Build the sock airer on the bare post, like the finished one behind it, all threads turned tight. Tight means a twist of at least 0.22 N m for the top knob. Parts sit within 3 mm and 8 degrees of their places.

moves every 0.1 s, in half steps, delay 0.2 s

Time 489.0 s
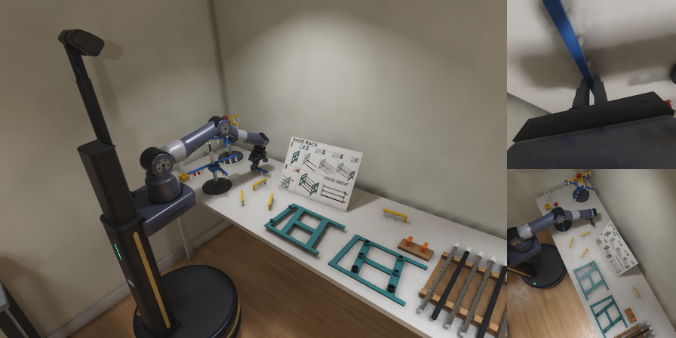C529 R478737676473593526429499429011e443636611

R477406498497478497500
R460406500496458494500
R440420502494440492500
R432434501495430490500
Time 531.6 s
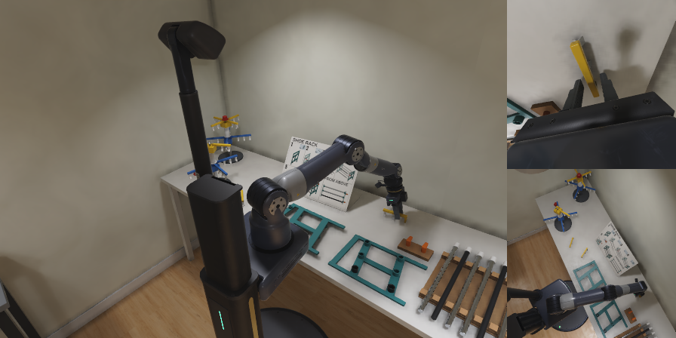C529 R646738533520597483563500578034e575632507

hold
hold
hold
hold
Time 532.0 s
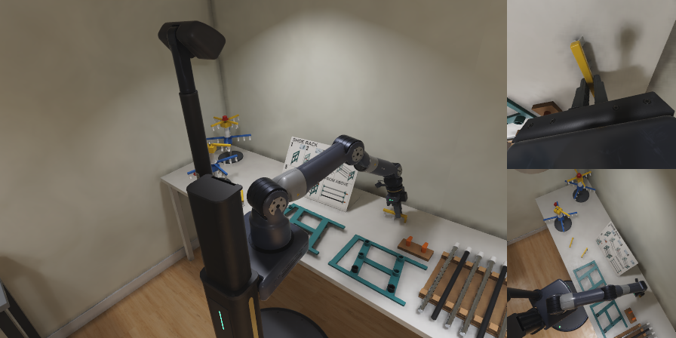C529 R646738533519597483564501577011e575633507

hold
R498476499
R499448497
R494420494
R486406485
R473402474
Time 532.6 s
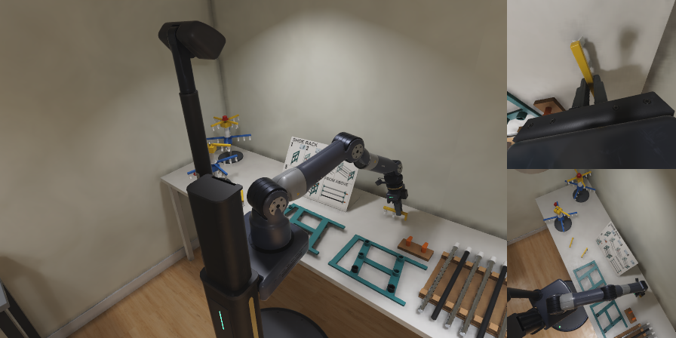C529 R646730532520597483563500577011e573624506

R461408461
R455414452
R453420452
R461438461
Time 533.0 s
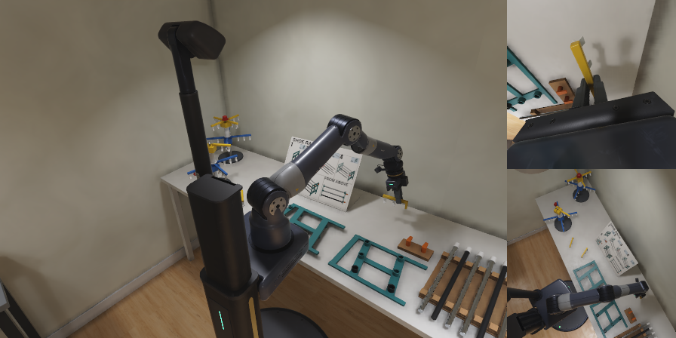C529 R640710526520597484563500577011e566602500

R472458471
R486478485
hold
hold
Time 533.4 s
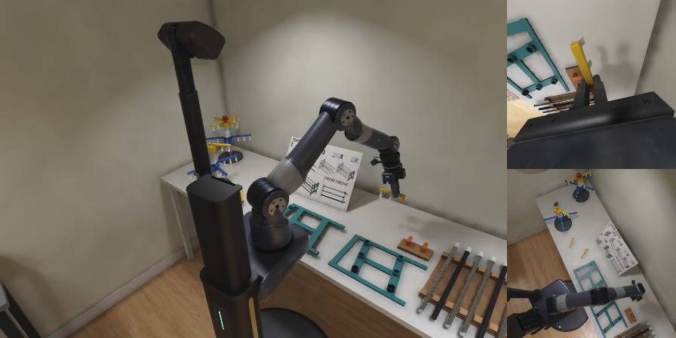C529 R632698518520597483564500577011e561591495

hold
hold
B500503500
B499509500
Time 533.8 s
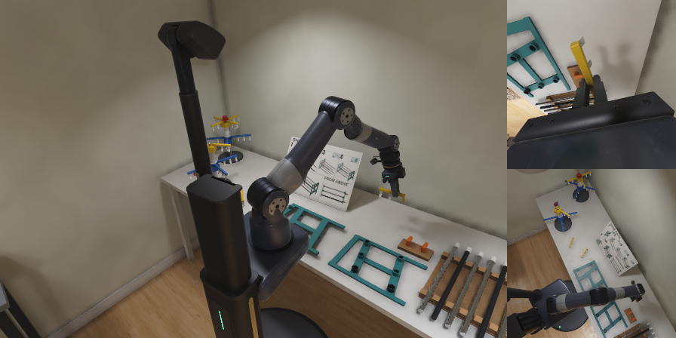C529 R632698518519597483564501577011e561591495

R496498499 B498516500
B497522500
B497529500
B496534500
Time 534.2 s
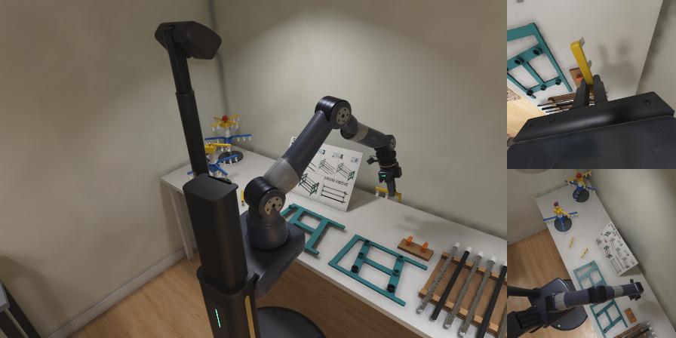C529 R627698521519597483564501577011e555591499

B496539500
B495545500
B495550500
B494554500
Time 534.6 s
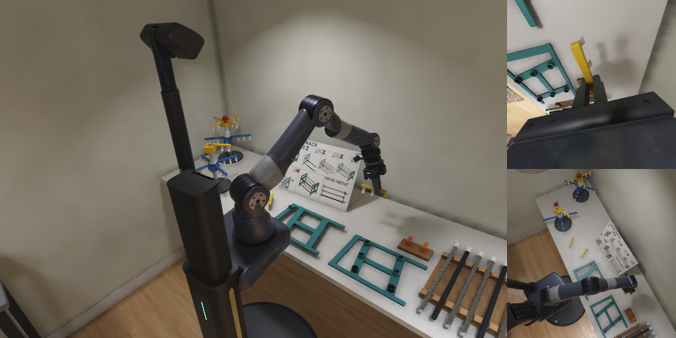C529 R612698531519597483564501577011e541591508

B493558500
B493561500
B493564500
B493568499
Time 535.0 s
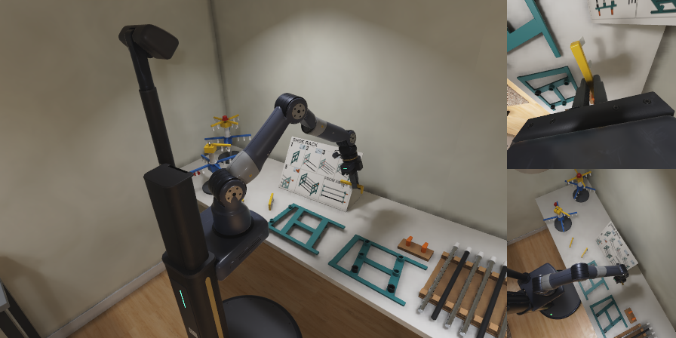C529 R590698544519597483564501577011e519591521

B492569499
B492570500
B492570501
B492571500
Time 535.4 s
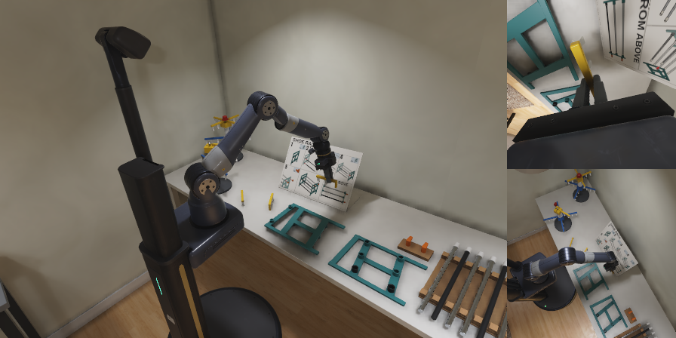C529 R564698560519597483564501577011e493591537

B492572500
B492570500
B493569500
B493567499
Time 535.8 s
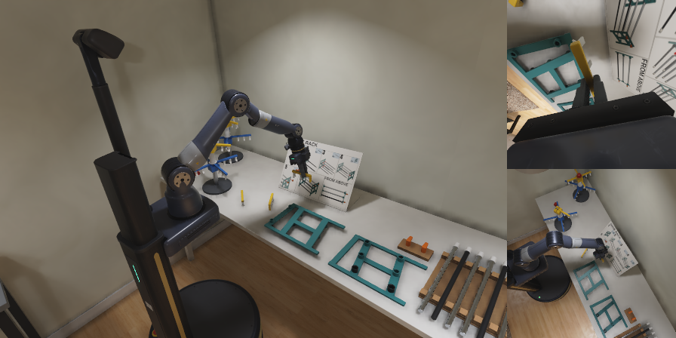C529 R537698577519597483564501577011e466591554

B493563500
B493560500
B494557500
B494553500
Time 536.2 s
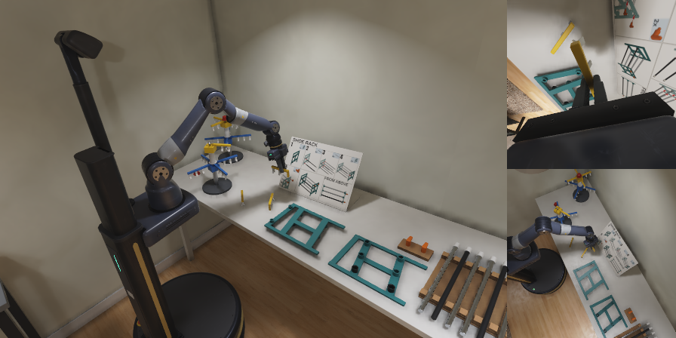C529 R513698592519597483564501577011e442591569

B494549500
B495543500
B496538500
B497532500
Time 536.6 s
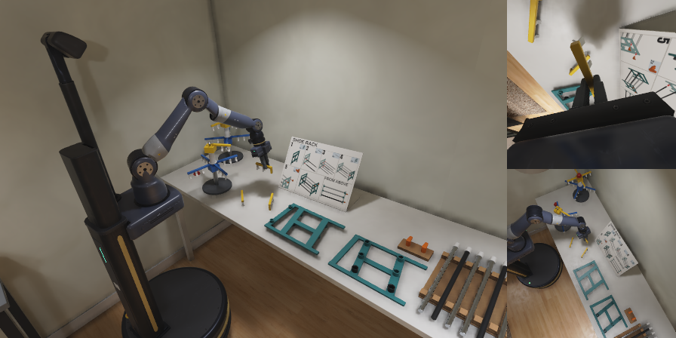C529 R494698603520597483564501577011e423591580

B497527500
B498520500
B498514500
B499508500
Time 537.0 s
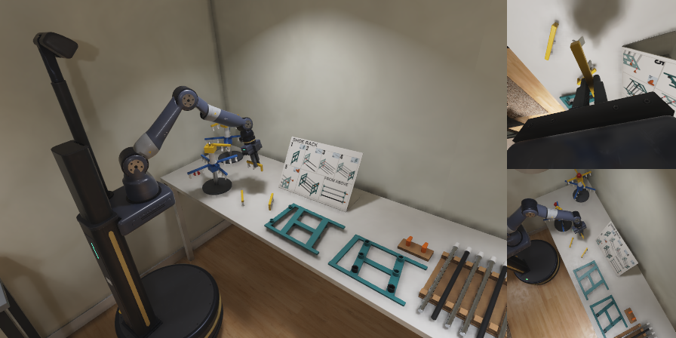C529 R484698610520597483564501577011e413591587

hold
hold
hold
hold
